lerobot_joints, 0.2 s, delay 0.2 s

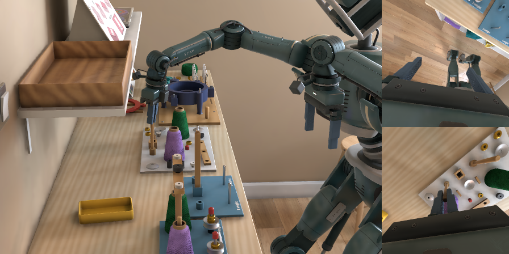R joints 107 42 -119 68 -79 75 -119, 592 -354 138, 12 -9 -99, -63 -78 0, 9. L joints 127 71 -93 125 -61 109 -122, 307 286 301, 0 0 -100, 0 -100 0, 110. Torso joints 338. Base. Camera 962 1451 830, -25 -90 -36, -96 27 0
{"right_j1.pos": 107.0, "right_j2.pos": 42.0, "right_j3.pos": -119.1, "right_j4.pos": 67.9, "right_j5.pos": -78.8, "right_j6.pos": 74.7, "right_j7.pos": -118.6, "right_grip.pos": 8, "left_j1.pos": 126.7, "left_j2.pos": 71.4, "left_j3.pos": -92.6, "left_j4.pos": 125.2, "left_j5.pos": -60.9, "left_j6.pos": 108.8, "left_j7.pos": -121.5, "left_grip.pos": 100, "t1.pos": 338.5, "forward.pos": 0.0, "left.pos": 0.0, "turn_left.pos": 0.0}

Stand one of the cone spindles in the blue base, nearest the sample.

{"right_j1.pos": 116.3, "right_j2.pos": 39.8, "right_j3.pos": -118.4, "right_j4.pos": 72.1, "right_j5.pos": -75.3, "right_j6.pos": 83.3, "right_j7.pos": -112.0, "right_grip.pos": 0, "left_j1.pos": 126.7, "left_j2.pos": 71.3, "left_j3.pos": -92.6, "left_j4.pos": 125.1, "left_j5.pos": -60.8, "left_j6.pos": 108.8, "left_j7.pos": -121.6, "left_grip.pos": 100, "t1.pos": 337.7, "forward.pos": -0.2, "left.pos": 0.3, "turn_left.pos": 0.0}
